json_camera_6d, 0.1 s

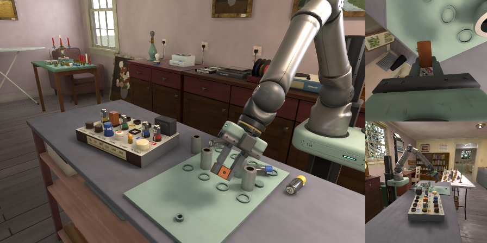R 103 130 610, -51 86 4, 86 50 13, 28. Base. Camera 460, 2 -93 -37
{"arm": {"position": [0.103, 0.130, 0.610], "rotation": [-0.092, -0.097, 0.991, 0.856, 0.500, 0.128], "gripper": 0.028}, "base": [0.000, 0.000, 0.000]}

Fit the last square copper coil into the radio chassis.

{"arm": {"position": [0.090, 0.096, 0.627], "rotation": [-0.045, 0.190, 0.981, 0.838, 0.541, -0.066], "gripper": 0.000}, "base": [0.000, 0.000, 0.000]}
